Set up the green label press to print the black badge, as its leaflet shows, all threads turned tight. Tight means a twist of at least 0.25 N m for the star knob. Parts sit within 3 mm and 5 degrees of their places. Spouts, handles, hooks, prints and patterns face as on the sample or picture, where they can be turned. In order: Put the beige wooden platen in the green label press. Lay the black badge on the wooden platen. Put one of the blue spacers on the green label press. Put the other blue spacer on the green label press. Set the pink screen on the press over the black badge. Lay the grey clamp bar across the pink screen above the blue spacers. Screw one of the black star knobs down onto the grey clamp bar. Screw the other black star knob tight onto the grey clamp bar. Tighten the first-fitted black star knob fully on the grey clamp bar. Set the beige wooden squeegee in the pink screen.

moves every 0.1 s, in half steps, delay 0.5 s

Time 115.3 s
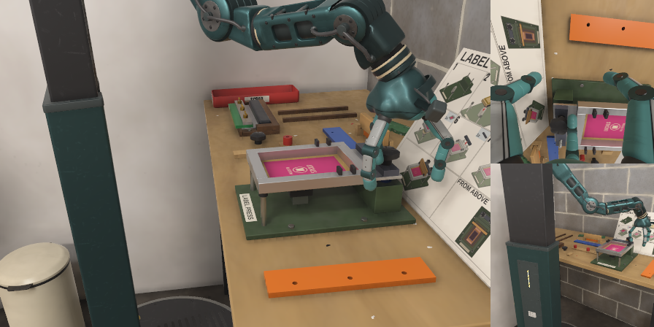C523 R554572411500600500406501533104t500437653i555532653m452527653e490515463

R525498463m509495502
R499498462m509495502
R476500467m508495501
R458500480m507496501
R445504499m504498500
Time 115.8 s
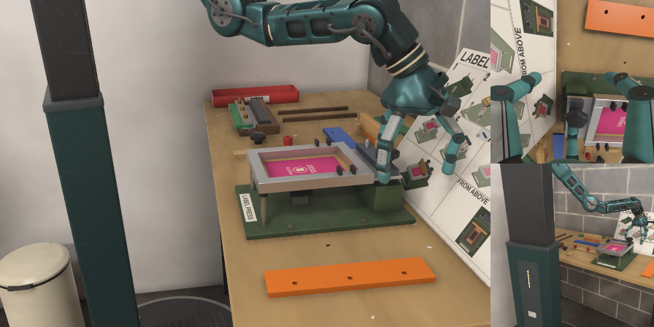C523 R565573416500600500405500532117t500437653i555532653m436537651e498510462

R443506517
R452506534m495503500
R472506548m491505500
R496504555m489506499
R521504558m489507499
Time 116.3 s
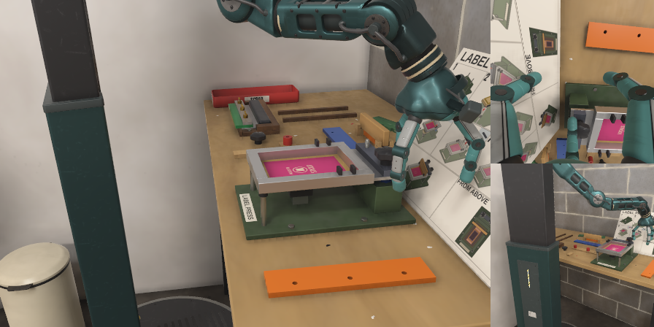C523 R564572408501600499406501534106t500437653i555532653m449529653e498507458

R538502552m490506499
R534500534m494504499
Rm500500499
Rm503498500
hold
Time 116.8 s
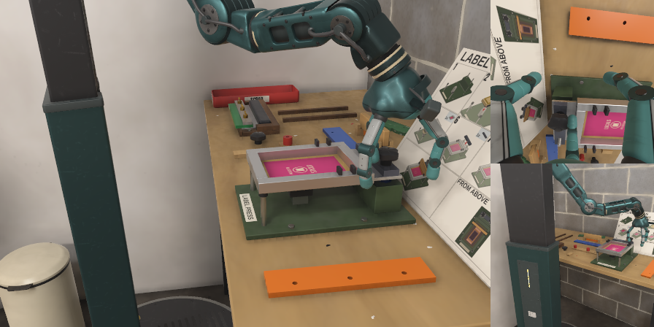C523 R554573414500600499406500533106t500437653i555532653m451529653e489517465

Rm503498501
hold
R514500492
R538500470
R548498455
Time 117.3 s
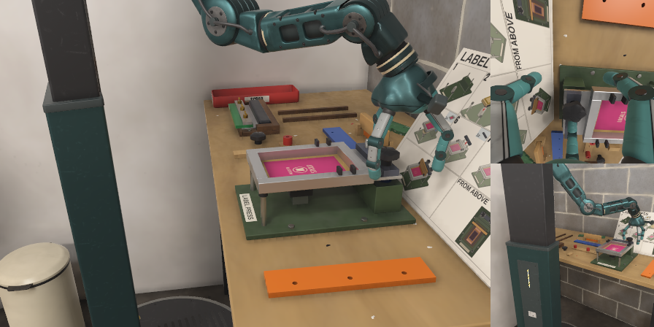C523 R560573421500600500406500533112t500437653i555532653m442533652e491518468

R537498452m502499500
R511498455m506497501
R487500462
R465498473m503498500
R446500489500500500500m502499500
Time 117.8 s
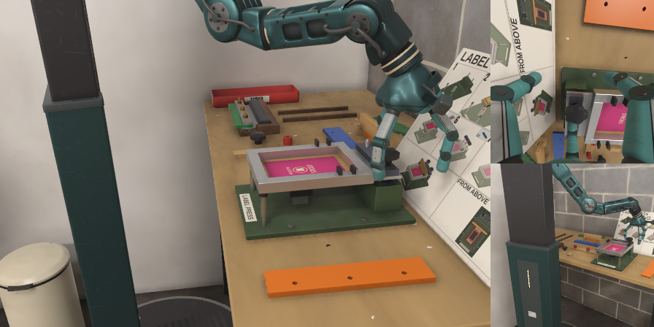C523 R563573419500600500406500533111t500437653i555532653m443533652e494514465

R438504506
R441506525m495503500
R458506540m491505500
R483506551m489506499
R511502554
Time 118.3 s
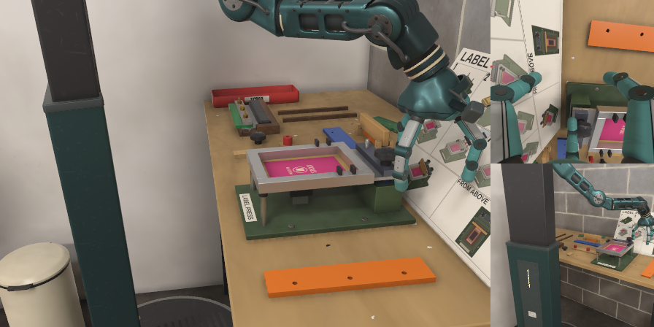C523 R564572408501600500406501534106t500437653i555532653m450529653e497508458

R533502552
R549500527
R558500487m501500500
R554498460m502499500
R538500453
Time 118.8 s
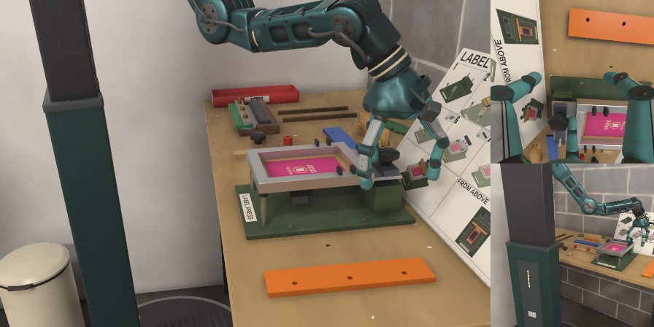C523 R554573413500600500406501533108t500437653i555532653m447530653e489517464

R511500458m505497501
R486500463m503498501
R463500475
R445500487m499500500
R435504506
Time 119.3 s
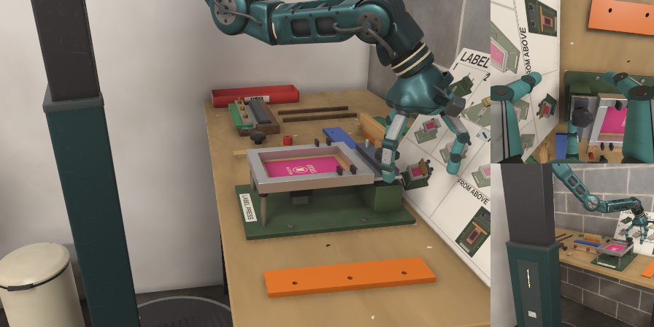C523 R566573416500600500406500533112t500437653i555532653m441534652e497511463

R438506525m493504499
R458506542m491505499
R484504552m489506499
R513502552m496502500
R533502549m499501500
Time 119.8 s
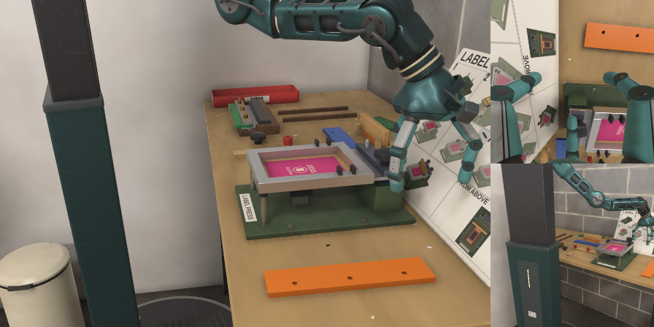C523 R563572407501600500406501534105t500437653i555532653m451528653e497508458

R548500525m502499500
R558500484
R554498458m502499500
R538498453
R513500456m505497501
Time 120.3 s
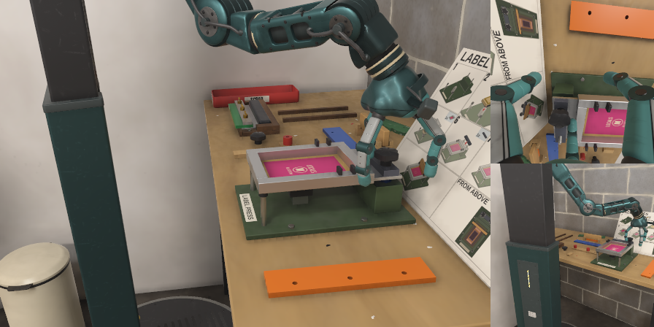C523 R556573418500600500406500533111t500437653i555532653m443533652e489518467

R487500462
R463498472
R445500487
R435504506m498501500
R438506525m494504499
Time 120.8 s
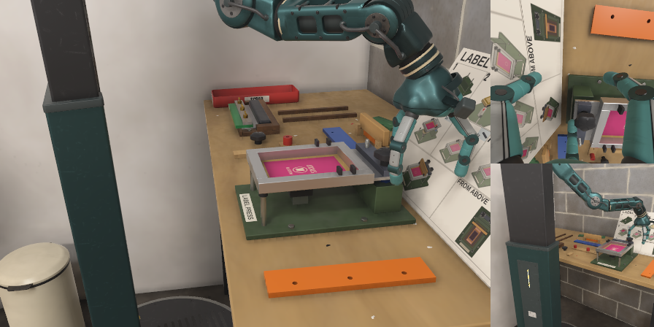C523 R568573413500600500406500533111t500437653i555532653m444532652e500506459

R458506542m491505499
R484504552m489506499
R513500552m496503499
R533502549m499500500
R535502535m502499500
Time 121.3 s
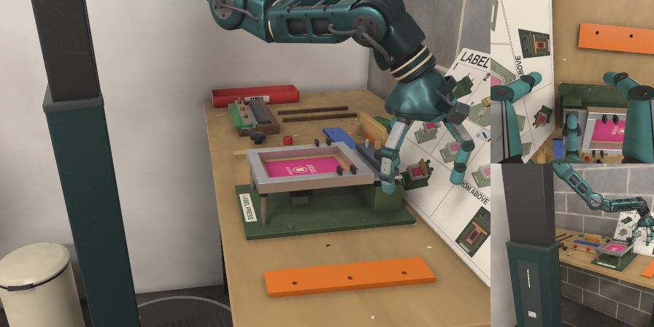C523 R560572407501600500406501534104t500437653i555532653m452528653e494511459

R520500517
hold
hold
hold
R500488500t500505500i496497500m505497500
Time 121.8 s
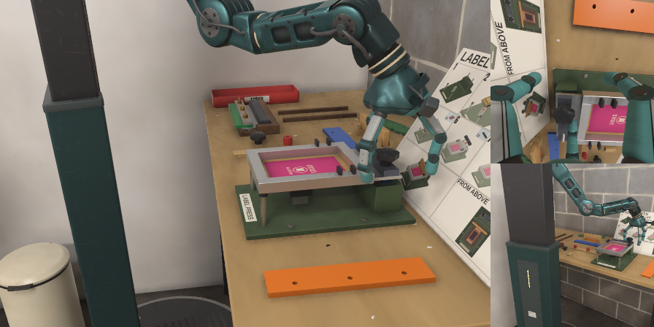C523 R557573419500600500406500533111t500437653i555532653m443533652e489518467

R500474500500498500500t500510500i491495500m510494500
R500452503500492500500t500510500i490494500m511494500
R496438510500482500500t500507500i490494500m511494500
R487428530500474500500t500504500i490494500m498501500
R479432552500466500500t500504500i490494500
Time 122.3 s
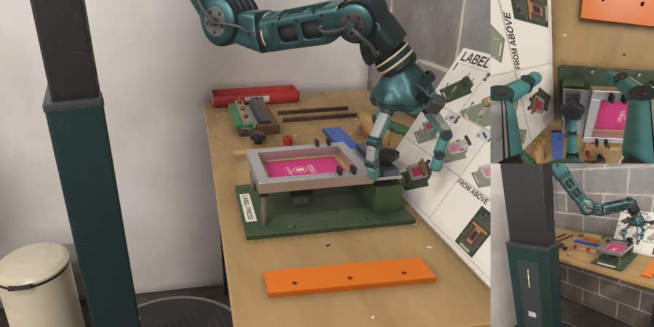C523 R559573421500600500406500533110t500437653i555532653m445532652e491518468

R472446579500464500500t500506500i490494500
R465460595501462501500t500511500i495497500
R460474605501462501500t500512500i495497500
R460486607501462501500t500503499i495497499m506497500
R458496610501464501500t500511497i481489494m521488498
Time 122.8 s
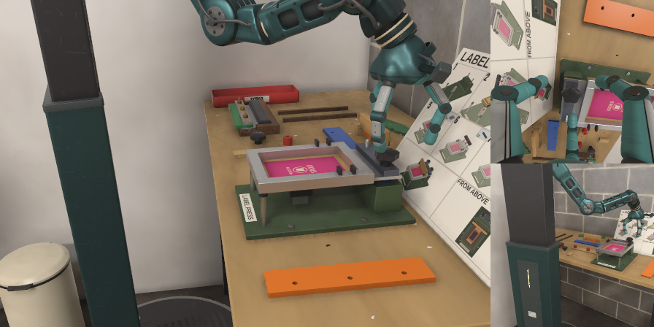C523 R558560424501600499403501523083t500449653i542524653m456525652e490518468

R459498612501464501500t500504500i499499500m504498500
R459500612503462503500m503498500
R458502610503462503500m502499501
R458504610501462501500m507496500
R458502610501462501500t500504499i496498499m505497500
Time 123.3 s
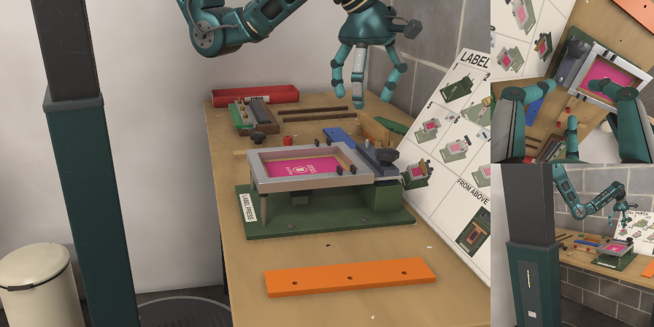C523 R549551447501600499401501489071t500461653i532518653m452528652e483525478

R458502610501464501500t500514496i483490494m515491496
R456502609501464501500t500499500i501501500m504498500
R455502607501464501500
R455500607501462501500
R453500606503462500500
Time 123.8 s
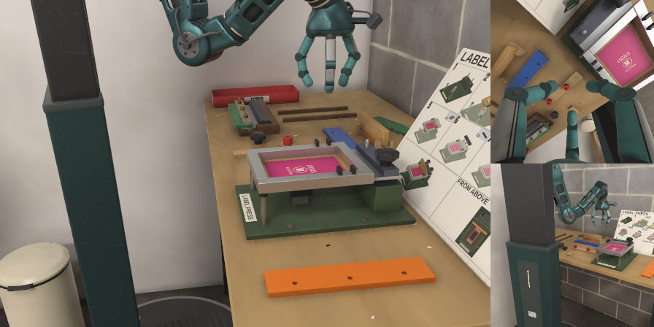C523 R538550475501600499409500458057t500465653i530517652m464521652e472531490

R452500605503464500500
R452502599501464501500
R453502586501464501500
R459502564501464501500
R462504541501462501500
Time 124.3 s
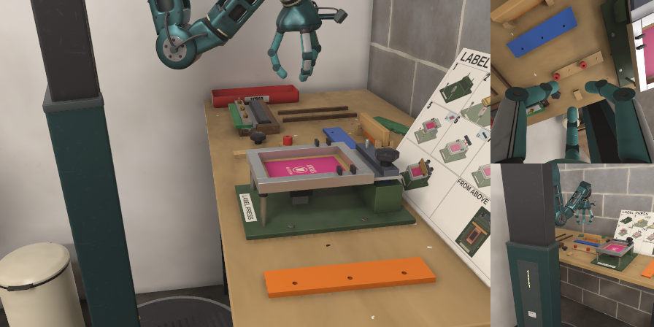C523 R524550505501600499431499428052t500465652i529517652m470517652e459533498

R462518516501462501500
R465536496501464501500
R469566489501464501500
R477592489501464501500
R484606493500464500500
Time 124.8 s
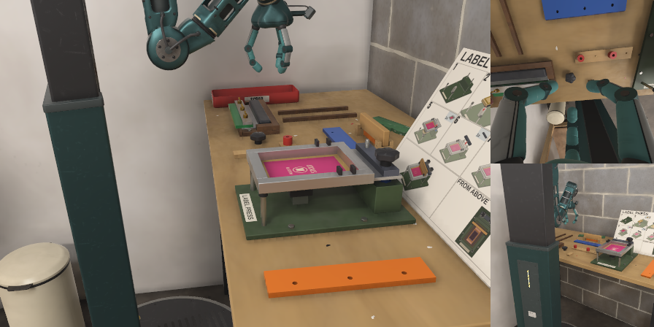C523 R513551526501600499455499411053t500465652i530517652m470517652e454534499

R493606496500464500500
R499592499500462500500
R500574500501464499500
R500550500501472499500
R499530499500480500500
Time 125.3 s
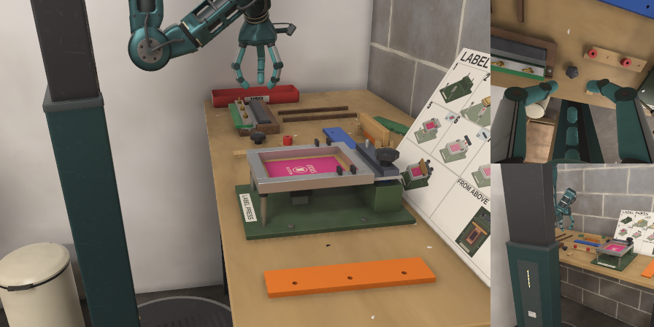C523 R505563526500600499487499401053t500465652i530517652m470517652e444533497

R500512500
R500504500
hold
hold
R501508499
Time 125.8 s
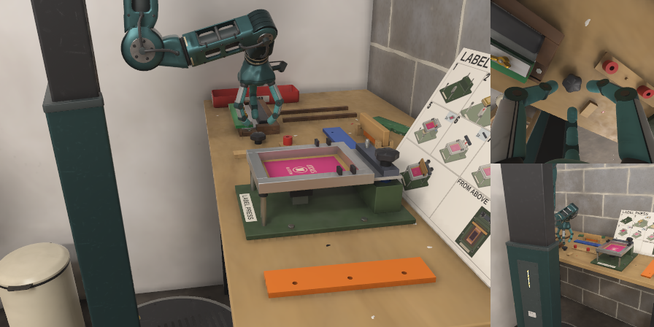C523 R504585525500600500517500402053t500465652i530517652m470517652e442533497

R501518499
R503532500
R501538501
R500534500
R500522500
R500512500
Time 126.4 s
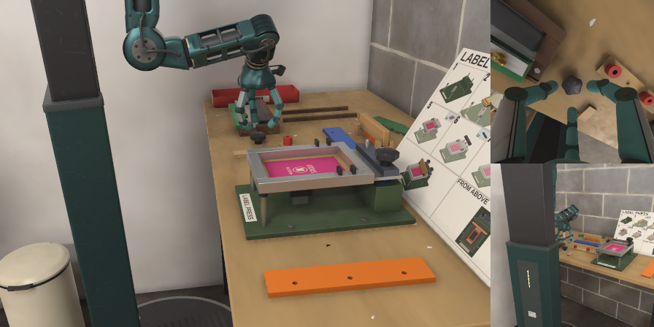C523 R504587525500600500522500402053t500465652i530517652m470517652e442533497

hold
hold
hold
Rt500505500i496498500m504498500
hold
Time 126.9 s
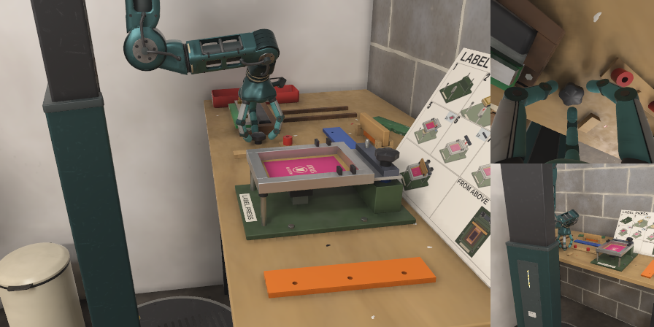C523 R504595525500600500521500402053t500465652i530517652m470517652e443533497

Rt500505500i496498500m504498500
Rt500505500i496498500m504498500
Rt500505500i496498500m504498500
Rt500505500i496498500m504498500
Rt500505500i496498500m504498500
Rt500499500i496498500m499500500
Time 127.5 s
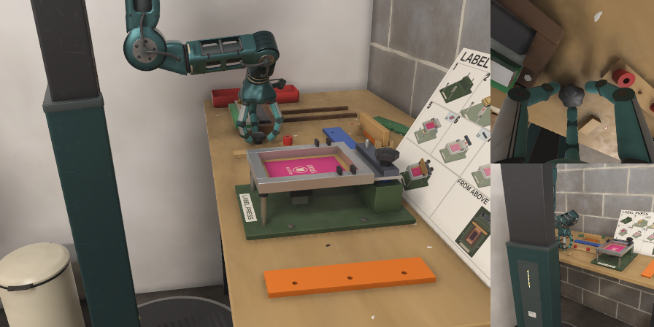C523 R504596525500600500521500402046t500469652i527516652m473516652e443533497

Rt500503498i496498498m505497498
Rt500508496i490494495m511494495
Rt500513495i487493493m515491493
Rt500509497i490494496m512493495
hold
hold
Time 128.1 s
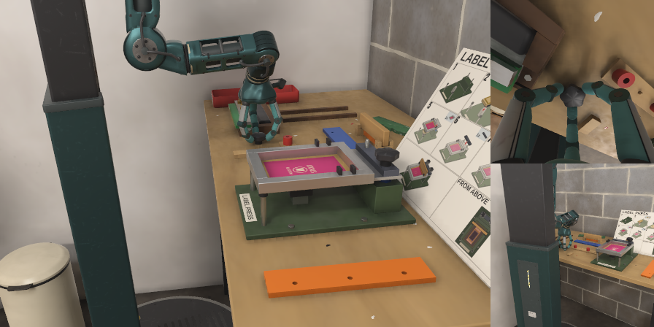C523 R504596525500600500521500402037t500474653i523513653m476514653e443533497

R500488500
R501474499501502499500
R508454489507508487500
R518442476511514477500
R535440456510518473500
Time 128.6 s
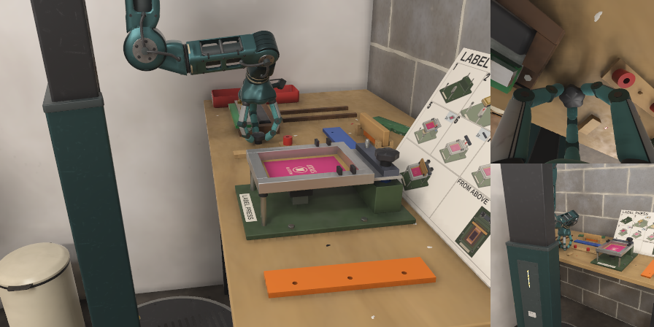C523 R504596525500600500521500402034t500475652i521512652m477513652e443533497

R552446439506520475500t500510496i489494495m513492494
R568456426501520476500t500512495i487493494m515490493
R576466421497518477500t500513495i486492493m516490492
R578476419496518479500m516490492
R576480418496520479500i486492494m516489493
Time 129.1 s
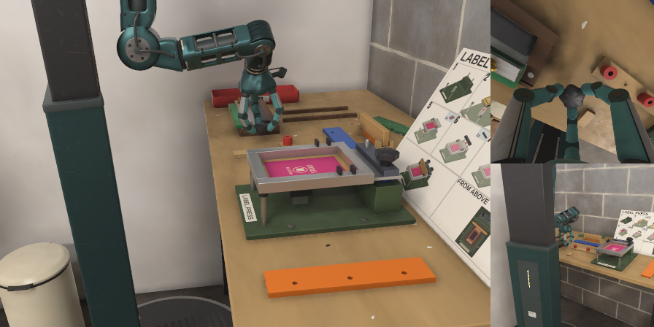C523 R507586522511599505515503401034t500475652i521512652m477513652e437532498

R572480414496520479500m516489493
R569478411494520483500m516489493
R565478409494520492500m516489492
R564476405496520501500m516489492
R557476401499520513500m516489492
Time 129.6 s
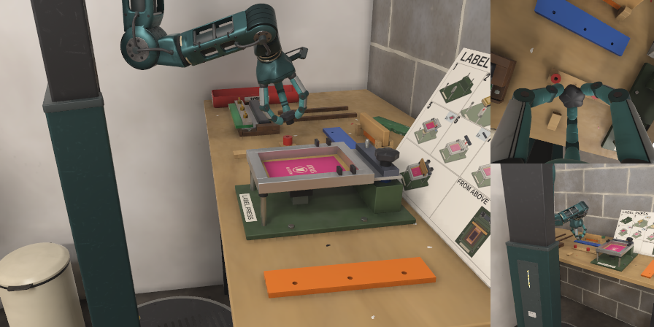C523 R524577505530595503500503400033t500476652i521512651m477513652e443533501

R551474398501520524500m516489492
R545474398506520531500m516489492
R540476401508520531500m516489492
R533484414511518531500m516489492
R527492431513518530500m516489492
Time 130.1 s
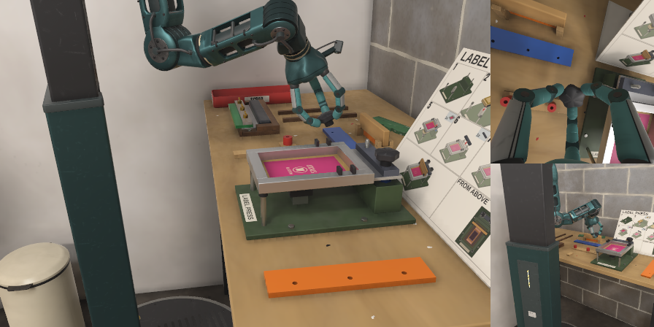C523 R542571482540592494483501402033t500476652i521512652m477513652e458533495

R517502458511516525500m516489492
R508508480507512518500m516489492
R501508496504506510500m516489492
Rm516488492
Rm516488492
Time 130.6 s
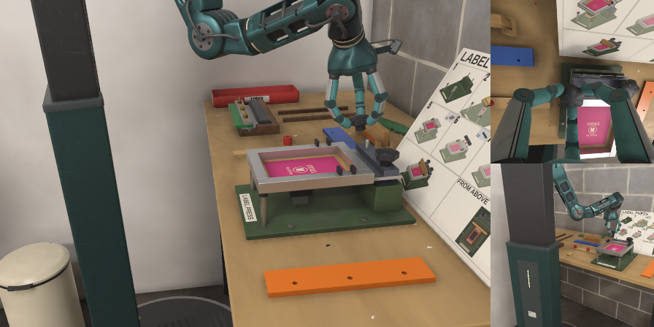C523 R553566457514599494466500406033t500476652i521512652m477513652e485524478

R500500500m515488492
Rm515488492
R500506500499500499500m515488492
R501510501m515488492
R501510501m515488492
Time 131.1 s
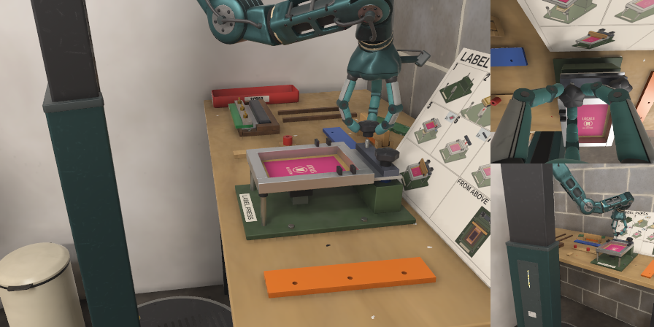C523 R556567451499600500458500409033t500476652i521512652m477513652e494517471

R501508501m515488492
R500508500m515488492
R500510500m515488492
R500510500m515488492
R500510500m515488492
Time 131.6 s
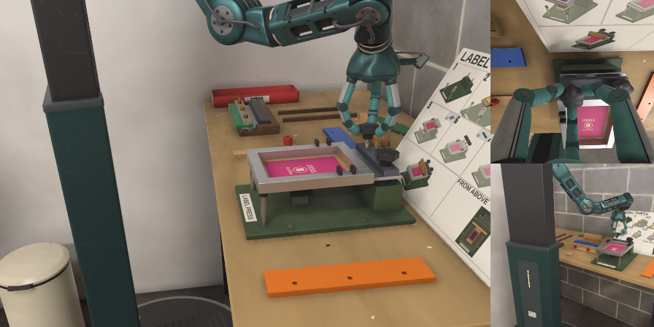C523 R556568451500600500458500409033t500476652i521512652m477513652e493518471

R500510500m515488492
R500510500m515488492
Rm515488493
Rm515488493
Rm515488493
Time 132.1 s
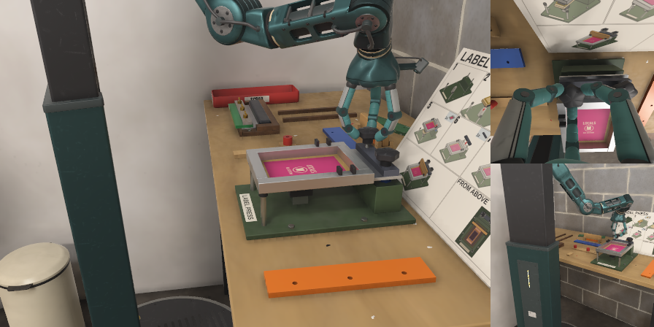C523 R556571451500600500458500409033t500476652i521512652m477513652e493518472

Ri486493494m515488493
R501504499500506500500m515487492
R501502499500536500500m515487492
R501502499500568500500i487493494m515487492
R501502499499586499500i487493494m515487492
R501502499499584499500m515487492
R500502500499556499500m515487492
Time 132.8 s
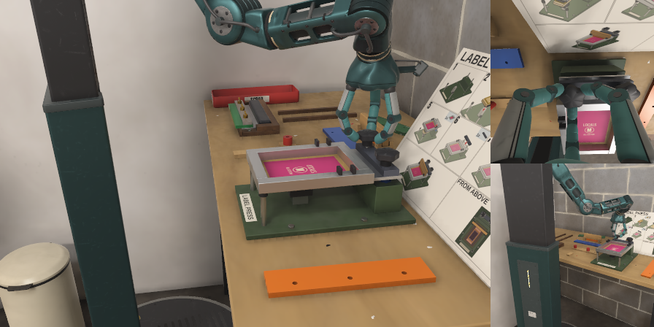C523 R556571451500600500458500409033t500476652i521512652m477513652e493518472

Ri487493494m515487492
R503502500500504500500i487493494m515487492
Rt499513495i487493494m514487492
Rt499513495i487493494m515487492
R501502501t500510497i490495496m511490495
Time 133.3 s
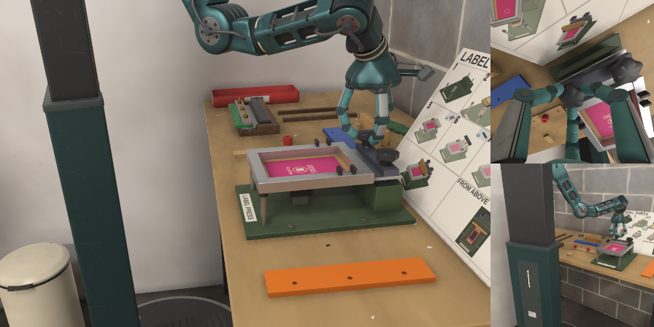C523 R556571451500600499414500448033t500476652i521512652m477513652e485524477

R501500504t500503499i497498499m504497499
R501500510t500499500i501500500m499500500
R500502514t500499500
R500502517503500500500t500498500i500500499m499501500
R500502517t500497500i500500499m498501500
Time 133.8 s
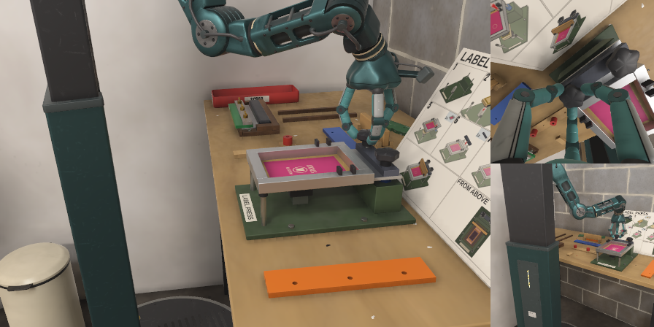C523 R556571451500600499412500452033t500476652i521512652m477513652e485524478

R501502518t500493500i501501499m495503500
R500502520t500488500i505503499m490506500
R500502520t500484500i510506499m486508500
R500504520t500482500i514508498m484509500
R500504517t500482500i517510498m484509500
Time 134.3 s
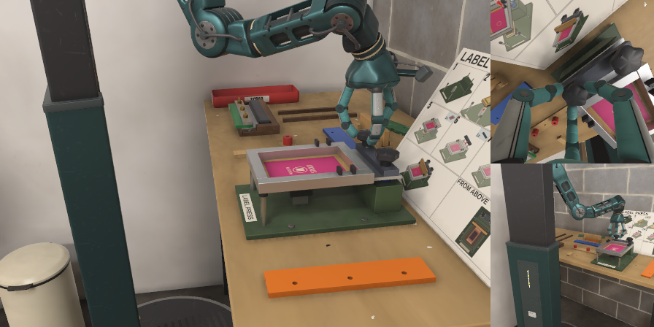C523 R556571453501600500412500452040t500474652i527516653m476514652e484525479

R499502516t500482500i520512498m484509500
R500500514t500486500i512507500m488507500
R501500516t500492500i503502501
R499500518
R480500528i497498501
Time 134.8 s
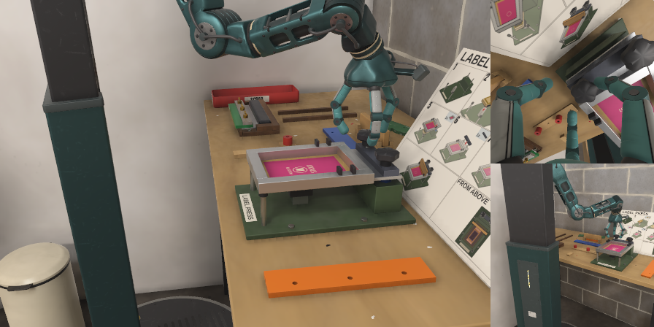C523 R556572457500600500412500452085t500450652i546527651m457525652e483525481

R465500538
R466502545
R480500548i492495502
R506500542i490494502
R530500533i489494502
